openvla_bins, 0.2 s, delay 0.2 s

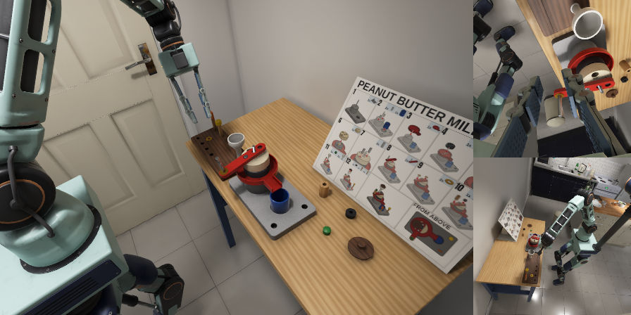R -106 -128 764, 34 90 29, 91 -39 16, 31. Base. Camera 640, -16 -73 -67

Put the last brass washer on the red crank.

124 124 154 108 116 103 57 128 128 128
